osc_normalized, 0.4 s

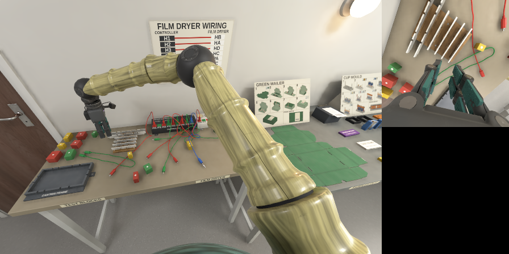R 805 230 135, -1 4 -100, -98 -19 0, 29. Base. Head -17 38. Camera 133 -26 610, 75 -23 -61, -29 -96 0

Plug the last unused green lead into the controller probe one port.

[0.037, 0.371, -0.201, 0.003, 0.002, -0.660, 0.49, 0.000, 0.000, 0.000, 0.000, 0.000]
